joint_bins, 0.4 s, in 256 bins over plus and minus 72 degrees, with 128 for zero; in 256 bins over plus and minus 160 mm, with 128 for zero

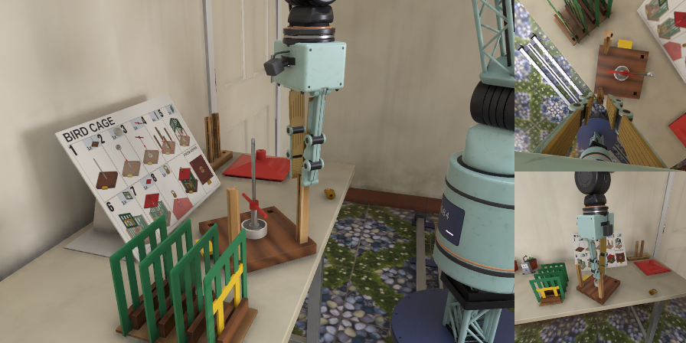R joints -27 24 109 -1 47 7, 635 304 188, 0 -1 -100, 35 -94 1, 33. Torso joints 32. Base. Camera 767 1031 475, -5 -93 -37, -100 6 -1

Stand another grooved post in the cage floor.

133 122 121 129 142 119 48 128 128 128 128
